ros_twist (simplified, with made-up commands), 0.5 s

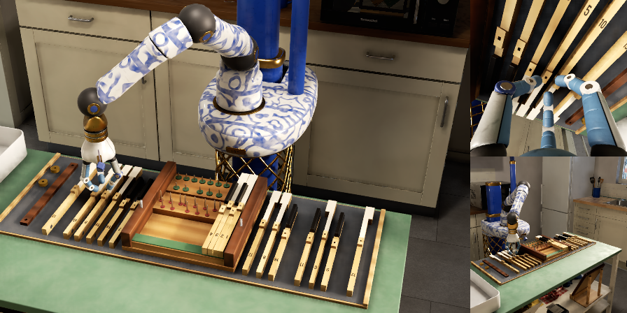R 494 -262 71, -1 0 -100, 0 -100 0, 25, tips 0 -21 146, 18 10 146, -18 10 146. Base. Camera 1909 507 1197, -80 -23 -55, -27 96 1

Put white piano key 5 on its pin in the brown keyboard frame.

twist: {linear: {x: 0.000, y: -0.001, z: -0.014}, angular: {x: 0.01, y: 0.01, z: 0.00}}
gripper: {position: 0.025}
thumb: {thumb_x: 0.000, thumb_y: 0.000, thumb_z: 0.000}
index: {index_x: 0.000, index_y: 0.000, index_z: 0.000}
middle: {middle_x: 0.000, middle_y: 0.000, middle_z: 0.000}
cmd_vel: {linear: {x: 0.000, y: 0.000}, angular: {z: 0.000}}
